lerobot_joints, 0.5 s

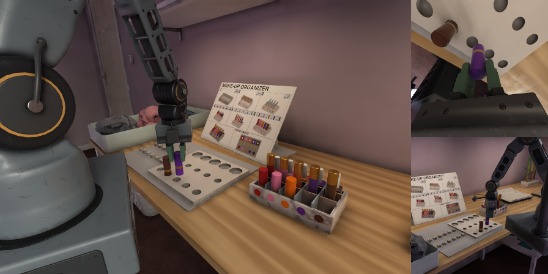R joints -39 25 131 0 23 -29, 321 211 106, 1 0 -100, 93 -38 0, 23. Torso joints 517. Base. Camera 196 -352 358, 34 88 -33, 93 -38 -5
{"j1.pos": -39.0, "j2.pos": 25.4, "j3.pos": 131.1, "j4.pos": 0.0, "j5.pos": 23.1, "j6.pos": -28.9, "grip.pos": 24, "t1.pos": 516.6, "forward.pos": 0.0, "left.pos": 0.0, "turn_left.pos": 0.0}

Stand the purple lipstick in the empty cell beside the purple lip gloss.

{"j1.pos": -22.0, "j2.pos": 20.1, "j3.pos": 127.3, "j4.pos": 0.0, "j5.pos": 32.3, "j6.pos": -45.9, "grip.pos": 0, "t1.pos": 516.6, "forward.pos": 0.0, "left.pos": 0.0, "turn_left.pos": 0.0}
